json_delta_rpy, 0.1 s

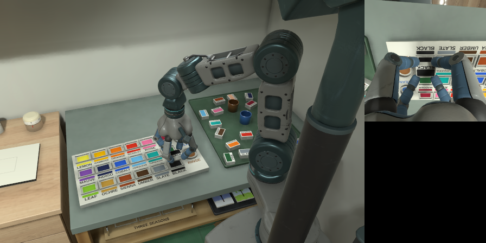R 436 157 71, 0 0 -100, 73 68 0, 43, tips 0 -30 157, 31 0 156, 0 31 157, -31 0 157. Base. Camera -250 427 774, 72 -31 -62, -39 -92 0

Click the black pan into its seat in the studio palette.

{"arm": {"position": {"x": 0.2, "y": 0.1, "z": -0.7}, "grip": 0.17}}
